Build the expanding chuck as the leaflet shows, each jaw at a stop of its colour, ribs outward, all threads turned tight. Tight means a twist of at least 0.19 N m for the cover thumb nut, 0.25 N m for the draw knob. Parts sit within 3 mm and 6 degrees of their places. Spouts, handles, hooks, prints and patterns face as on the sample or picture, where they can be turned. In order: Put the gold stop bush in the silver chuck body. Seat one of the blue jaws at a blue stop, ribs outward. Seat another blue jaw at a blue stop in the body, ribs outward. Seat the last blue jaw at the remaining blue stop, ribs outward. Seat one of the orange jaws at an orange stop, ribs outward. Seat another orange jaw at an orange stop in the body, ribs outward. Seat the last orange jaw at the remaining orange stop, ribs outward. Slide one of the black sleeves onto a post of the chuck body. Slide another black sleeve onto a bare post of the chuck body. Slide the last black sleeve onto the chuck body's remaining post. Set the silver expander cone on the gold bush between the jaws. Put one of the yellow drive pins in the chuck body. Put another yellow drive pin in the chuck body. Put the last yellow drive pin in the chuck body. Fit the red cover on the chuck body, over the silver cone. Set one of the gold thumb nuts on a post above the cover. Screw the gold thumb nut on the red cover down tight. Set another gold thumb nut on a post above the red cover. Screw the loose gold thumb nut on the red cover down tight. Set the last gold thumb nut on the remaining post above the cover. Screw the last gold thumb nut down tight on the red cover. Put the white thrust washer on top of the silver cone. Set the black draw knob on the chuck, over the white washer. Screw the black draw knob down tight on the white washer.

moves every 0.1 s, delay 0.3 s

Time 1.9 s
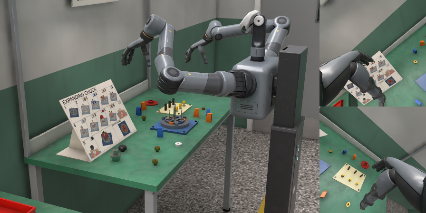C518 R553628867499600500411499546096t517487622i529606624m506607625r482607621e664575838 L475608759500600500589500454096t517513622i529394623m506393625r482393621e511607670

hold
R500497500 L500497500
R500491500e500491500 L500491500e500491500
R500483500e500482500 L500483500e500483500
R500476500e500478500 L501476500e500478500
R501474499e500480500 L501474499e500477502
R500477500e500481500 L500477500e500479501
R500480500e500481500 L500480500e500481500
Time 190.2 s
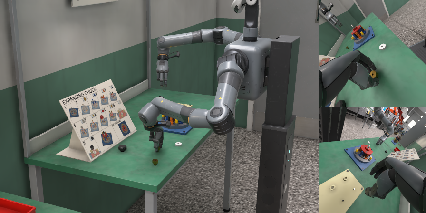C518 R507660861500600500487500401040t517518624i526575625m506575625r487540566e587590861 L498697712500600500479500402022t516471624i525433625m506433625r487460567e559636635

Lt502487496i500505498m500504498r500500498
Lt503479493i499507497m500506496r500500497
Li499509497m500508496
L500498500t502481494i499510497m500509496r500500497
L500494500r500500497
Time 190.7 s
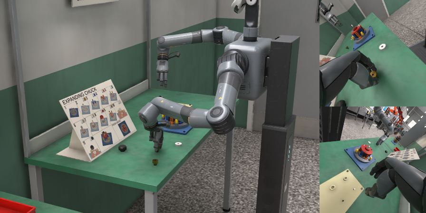C518 R507660861500600500487500401040t517518624i526575625m506575625r487540566e587590861 L498697712500600500479500402018t517469624i525436625m506435625r487460566e559636635

L500488500r500500497
L501483500r500500497
L501482500
L500488501r500499497
hold
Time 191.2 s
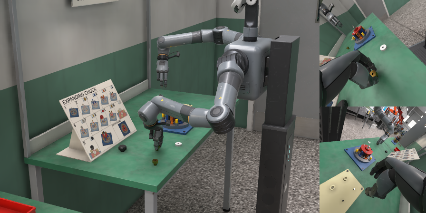C518 R507660861500600500487500401040t517518624i526575625m506575625r487540566e587590861 L498694712500600500479500402017t517468623i525436625m506435624r487460561e559635635

hold
Lr500499499
hold
hold
L502493506
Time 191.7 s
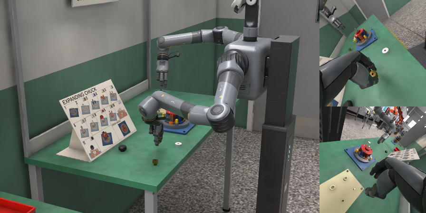C518 R507660861500600500487500401040t517518624i526575625m506575625r487540566e587590861 L498690712500600500479500402017t517468623i525436625m506435624r487458557e559634634

L504486515
L507482529500504500500
L511481542500508499500
L513480552500510499500
L513481557501510500500
L514481559501510500500
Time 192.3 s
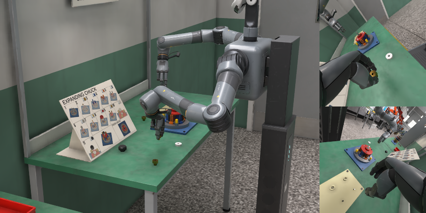C518 R507660860500600500487500401040t517518624i526575625m506575625r487540566e587590861 L501683724500600500473500404017t517468623i525436625m506435624r487458557e552635637

L514481559501510499500e462516540
L514482559501510499500e463515546
L514482559501510500500e465512550
L514481559501510500500
L514481559501510500500
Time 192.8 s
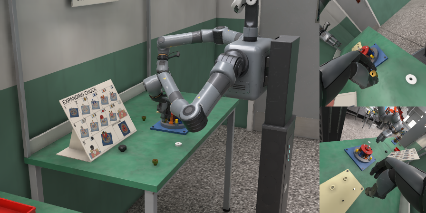C518 R507660861500600500487500401040t517518624i526575625m506575625r487540566e587590861 L508672756501600500455501411017t517468623i525436625m506435624r487458557e530642656

L514482560501510499500
L514483559501510499500
L513485556501510500500
L511491551501510500500
L508504539502506500500t501482494r500499499
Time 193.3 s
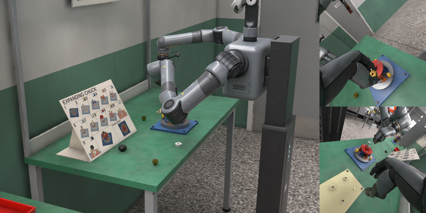C518 R507660861500600500487500401040t517518624i526575625m506575625r487540566e587590861 L516663788502600500439501421017t517468623i525436625m506435624r487458557e514642688

L506517525502502500500
L502522510
L500519502
L499511499
hold
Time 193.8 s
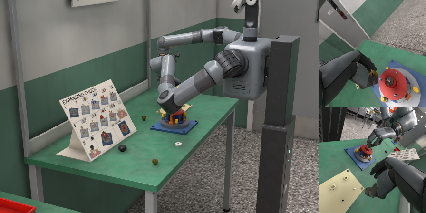C518 R507660861500600500487500401040t517518624i526575625m506575625r487540566e587590861 L521666807502600500431502428017t516468623i525436625m506435624r486457556e513641706

hold
hold
hold
L500504499
L499508499
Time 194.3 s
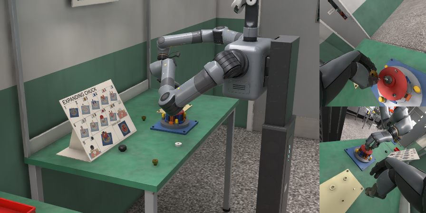C518 R507660861500600500487500401040t517518624i526575625m506575625r487540566e587590861 L521669807502600501431502428017t516468623i525436625m506435624r486457556e514642705

L499508499
L500507499
L501507500
L500506500500502500500
L499503500500515500500
L499501500499529500500
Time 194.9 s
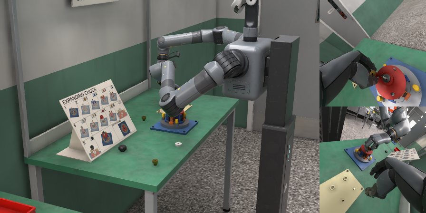C518 R507660861500600500487500401040t517518624i526575625m506575625r487540566e587590861 L520673806502600501431502428017t516468623i525436625m506435624r486457556e515643704

L499501501499536500500
L499501501500537500500
L500501501500537500500
L500501501500535500500
L500500501500522500500
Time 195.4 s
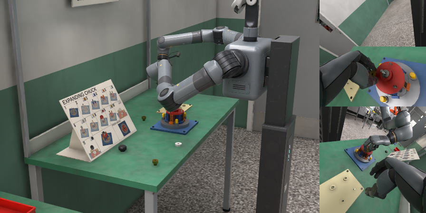C518 R507660861500600500487500401040t517518624i526575625m506575625r487540566e587590861 L520674807502600499407502463016t516468623i525436625m506435624r486457556e512636716

hold
hold
hold
hold
hold
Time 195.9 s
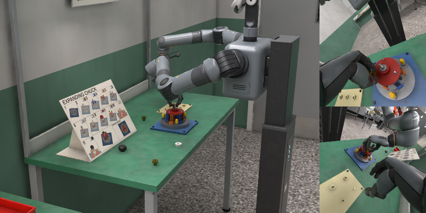C518 R507660861500600500487500401040t517518624i526575625m506575625r487540566e587590861 L520674807502600498400502503016t516468623i525436625m506435624r486457556e512631726

L500501500t501491498i500505499m500505499
Lt500499500i500501500m500501500
Lt500501500i500499500m500499500
L500501500t500501500i500498500m500498500
Lt500502500i500498500m500497500
Lt500502500i500497500m500497500
Lt500507500i501495500m500495500r500501504
Lm500497500r500503506
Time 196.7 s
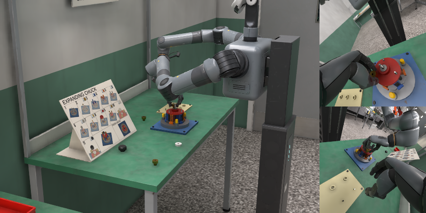C518 R507660861500600500487500401040t517518624i526575625m506575625r487540566e587590861 L520674807502600498400502502021t516471624i525434625m506433625r486457556e512631725

Lr500502507
Lt501501500r500501506
Lr500500504
Lr500500503
L501500500500498500500
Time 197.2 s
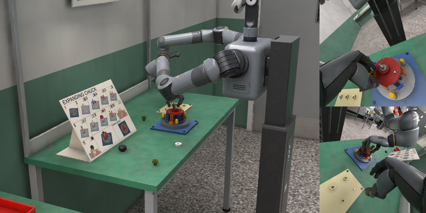C518 R507660861500600500487500401040t517518624i526575625m506575625r487540566e587590861 L520674807501600498400502502032t516478624i526429625m506429625r487460563e512631725

L501499499500493502500
L502499499500487503500
L503499499500481504500
L504499498499476505500
L505498498499473506500
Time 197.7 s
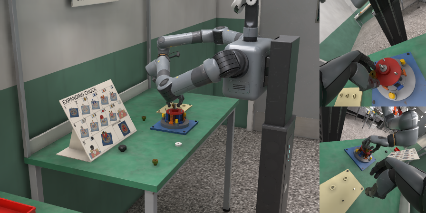C518 R507660861500600500487500401040t517518624i526575625m506575625r487540566e587590861 L520674807500600498400500495032t517477624i526429625m506429625r487460566e512633722

L505498499499474506500
L504498500498476505500
L503499500498481504500
L502500500498486503500
L502500501499492502500
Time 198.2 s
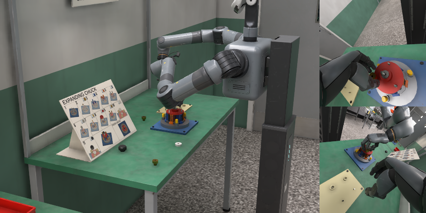C518 R507660861500600500487500401040t517518624i526575625m506575625r487540566e587590861 L522673806491599495413490452032t517477624i526429625m506429625r487460567e512638712

L502500503
L500500507
L496500513
L497500517
L503500518
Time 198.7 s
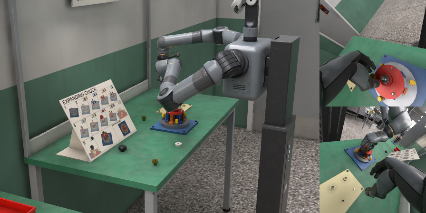C518 R507660861500600500487500401040t517518624i526575625m506575625r487540566e587590861 L523673807488599491424485437032t517477624i526429625m506429625r487460567e512639711

L512500516t499495499
L520500511
L523500501t502491499
L518500487t504491499
L508500479500499499500t506494500
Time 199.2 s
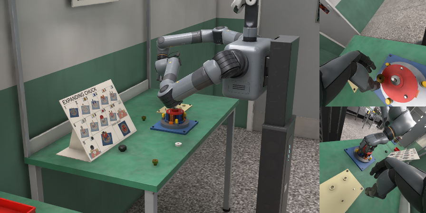C518 R507660861500600500487500401040t517518624i526575625m506575625r487540566e587590861 L524673815488599491424485437038t514483624i526429625m506429625r487460567e513637719

L496501478t504498500
L487500485t502503501
L482501494
L482501504t498507501
L485501512t496507501
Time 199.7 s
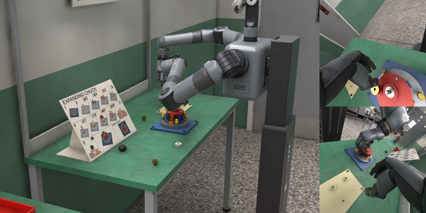C518 R507660860500600500487500401040t517518624i526575625m506575625r487540566e587590861 L528673808488599492424486437027t518472623i526429625m506429625r487460567e513640711

L492501517t494506500
L501501519t494500499
L511500517t496497499
L520499511t498494499
L522499501t501493500
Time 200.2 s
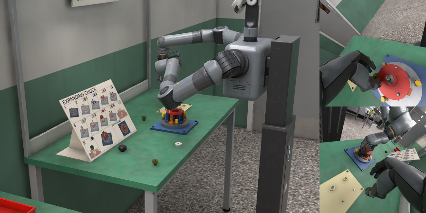C518 R507660860500600500487500401040t517518624i526575625m506575625r487540566e587590861 L522673811489599491424486436038t517483624i526429625m506429625r487460567e513637716

L518500487t504492500
L508501479t506494500
L496502479t507498501
L486501486t504502501
L481502493t503506501
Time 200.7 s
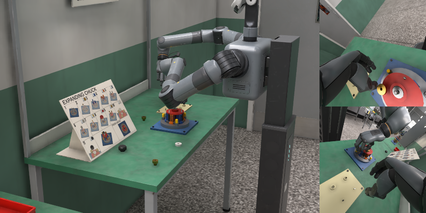C518 R507660861500600500487500401040t517518624i526575625m506575625r487540566e587590861 L530673813488599491424485437030t513475623i526429625m506429625r487460567e514639715

L481502502t500508501
L484501511t497510501
L491501517t495508501
L500501519t494503500
L511501517t494498500
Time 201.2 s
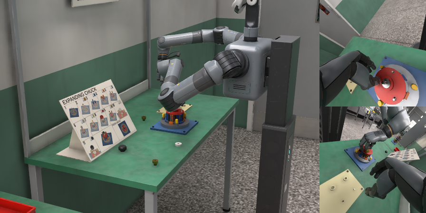C518 R507660860500600500487500401040t517518624i526575625m506575625r487540566e587590861 L524673808489599491424486436030t524475623i526429625m506429625r487460567e512638713

L520500512t496495500
R502499500 L523500502t499491500
L519500489t503488500
R500499499 L509501480t507489500
L498502477t509493500
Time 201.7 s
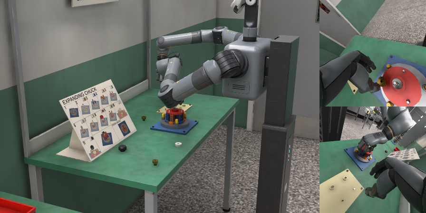C518 R507660861500600500487500401040t517518624i526575625m506575625r487540566e587590861 L526673815488599491424485437042t510487624i526429625m506429625r487460567e514638718

L487502483t508500500
R499500498 L481502491t506505501
L482502497t504510502
L489502501t499512502
Lt496512501
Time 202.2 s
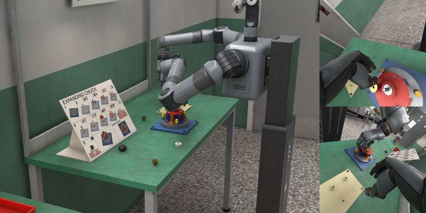C518 R507660860500600500487500401040t517518624i526575625m506575625r487540566e587590861 L527673808489599492424486437021t519466622i526429625m506429625r487460567e513639711

Lt495509501
L501499501t496504500
R501499500 Lt498499500
Lt499497500
hold
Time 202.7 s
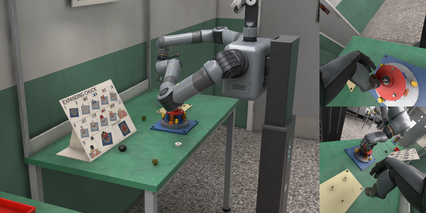C518 R507660860500600500487500401040t517518624i526575625m506575625r487540566e587590861 L523674807489599491424486436036t519481624i526429625m506429625r487460567e512639711

Lt500497500
L498500504
L495500510t499497500
L496500515
L502500518t498495499
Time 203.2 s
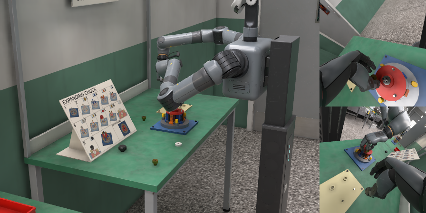C518 R507660860500600500487500401040t517518624i526575625m506575625r487540566e587590861 L523674808489599491424486437034t518479624i526429625m506429625r487460567e512639712

L511501516
L520501512t500492499
L522500501t502491499
L518500487t504492499
L507500479t504497500
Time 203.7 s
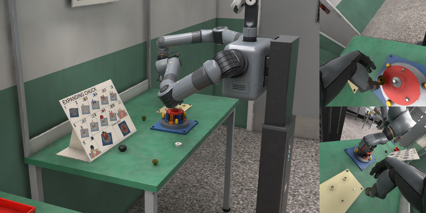C518 R507660861500600500487500401040t517518624i526575625m506575625r487540566e587590861 L525674815489599491424486437036t513481624i526429625m506429625r487460567e514637719

L495501480t501502501
L486501487t500504501
L482501495t499506501
L481500503t498508501
L484500511t495508501
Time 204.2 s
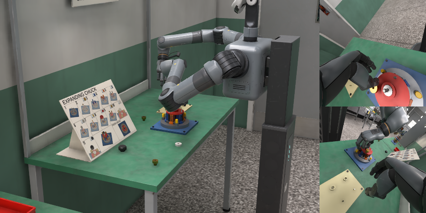C518 R507660860500600500487500401040t517518624i526575625m506575625r487540566e587590861 L528674808489599492424486437026t519471623i526429625m506429625r487460567e513640711

L491501517t493506500
L500501519t494501499
L511500517t497498499
L519500511t499496499
L521500500t501495500
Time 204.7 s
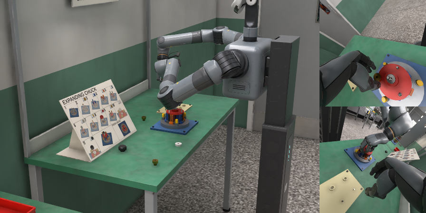C518 R507660860500600500487500401040t517518624i526575625m506575625r487540566e587590861 L522674813489599491424486436038t515483624i526429625m506429625r487460567e513637716

L516500487t504494500
L507501479t506495500
L495501478t507499501
L486500484t505502501
L481501492t503506501
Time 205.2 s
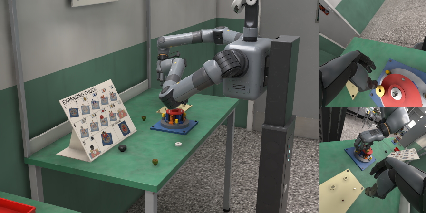C518 R507660861500600500487500401040t517518624i526575625m506575625r487540566e587590861 L530674812488599491424486437029t514474623i526429625m506429625r487460567e514639715

L480502502t500508501
L482501511t497509501
L490501517t495507501
L501501519t494502500
L512500516t496498500
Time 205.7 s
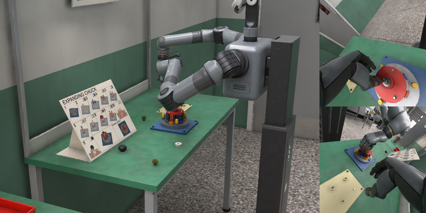C518 R507660860500600500487500401040t517518624i526575625m506575625r487540566e587590861 L522673809489599491424486436034t522479624i526429625m506429625r487460567e512638713

L520500510t498495500
L522500499t500493500
L518500486t503492500
L508501478t507494500
L496501477t507498500
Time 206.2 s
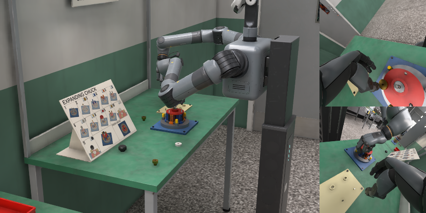C518 R507660861500600500487500401040t517518624i526575625m506575625r487540566e587590861 L528674815488599491424485437037t510482624i526429625m506429625r487460567e514638719

L486500483t504501500
L480501492t502504500
L481501503t501505501
L485501512t499505501
L493500518t497504500
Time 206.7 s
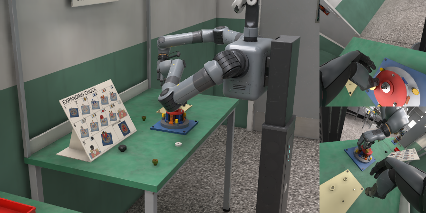C518 R507660860500600500487500401040t517518624i526575625m506575625r487540566e587590861 L526674807489599492424486437028t520473623i526429625m506429625r487460567e513639711

L502500520t496500500
L512500517t496497499
L520500510t498494499
L523500499t500492499
L519501487
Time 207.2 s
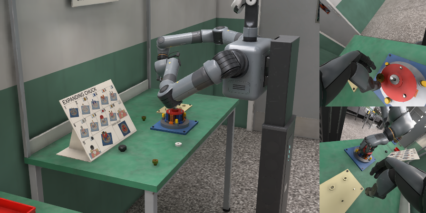C518 R507660861500600500487500401040t517518624i526575625m506575625r487540566e587590861 L523674815489599491424485437039t516484624i526429625m506429625r487460567e513637718

L509501479t506495500
L496500478
L486500484t503501501
L481501493
L483500498t500504501
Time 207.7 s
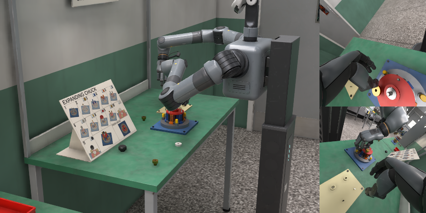C518 R507660861500600500487500401040t517518624i526575625m506575625r487540566e587590861 L529673809488599492424486437028t517473622i526429625m506429625r487460567e513640712

L490500498t499504501
L495500498t498503500
L499500498t498502500
hold
Lt499500500
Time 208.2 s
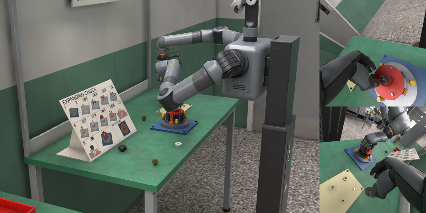C518 R507660861500600500487500401040t517518624i526575625m506575625r487540566e587590861 L523674806489599491424486437032t518477624i526429625m506429625r487460567e512639710

hold
hold
L498500500503497497500
L496501500506494494500
L495503500506492493500
L495502500505493494500t500496500i500504500m500503500
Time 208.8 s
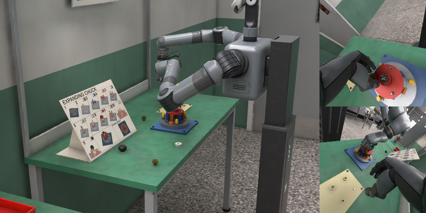C518 R507660861500600500487500401040t517518624i526575625m506575625r487540566e587590861 L522674806491599493425488435033t517478624i526429625m506429625r487460567e512639709

L497501500503496497500t500494500i499507500m500505500
Lm500505500
Lt500495500i499507500m500505500
Lt500496500i499507500m500506500
Lt500495500i500505500m500501500
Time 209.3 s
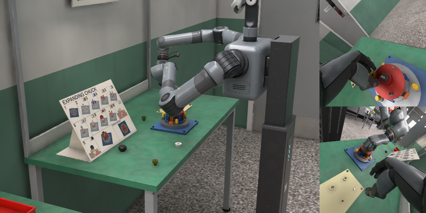C518 R507660861500600500487500401040t517518624i526575625m506575625r487540566e587590861 L521675807499600500431499428023t517473624i525434625m506433625r487460567e514643704

Lt501490497i500506498m500505498r500500499
Lt502480493i499510495m500509495r500500497
L500501500500503500500t503472488i499515493m500514493
L500500500501517500500t503473489i499515494r500500497
L500499500500531500500i499515495m500514495r500500497
L499499501500538500500r500500497
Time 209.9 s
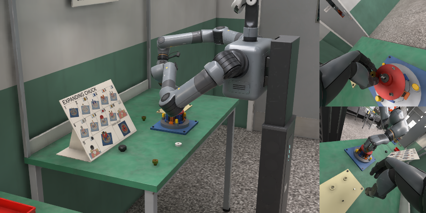C518 R507660861500600500487500401040t517518624i526575625m506575625r487540566e587590861 L521675807499600500430499428016t517469623i525438625m506436624r487460565e514643705

L500499501500540500500m500514494r500500497
L500499501500541500500
L500499501500538500500r500499497
L501499501500523500500
L501499501500508500500
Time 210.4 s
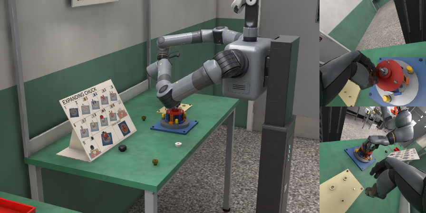C518 R507660860500600500487500401040t517518624i526575625m506575625r487540566e587590861 L520675806499600500402499481015t517469623i525438625m506436624r487460560e512633720

L501499500r500499499
hold
hold
Lt501479493i499512496m500510496
Lt500493498i500504499m500503499
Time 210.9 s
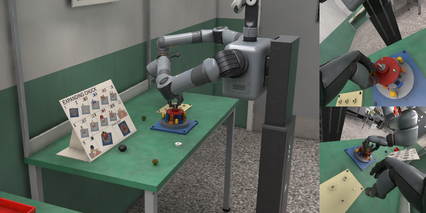C518 R507660861500600500487500401040t517518624i526575625m506575625r487540566e587590861 L520675806500600500401499510015t518469623i525438625m506437624r487458557e512631726

Lt500501500i500499500m500499500
Lt500501500i500499500m500499500
Lt500501500i500498500m500498500
Lt500501500i500498500m500498500
Lt500504500i501494500m500495500r500501502
Lt499504500m500497500r500501505
Li500497500r500501505
Lt499501500r500501506
Lt499500500r500501505
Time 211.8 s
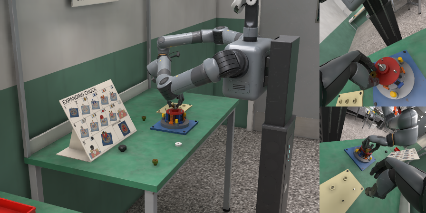C518 R507660861500600500487500401040t517518624i526575625m506575625r487540566e587590861 L521675807499600500401499510026t518474624i525433625m506432625r487458558e512631726

L500500500500494500500
L500500500500487500500t500499500
L500500500500480500500
L500500499500473500500
L500500499500468500500
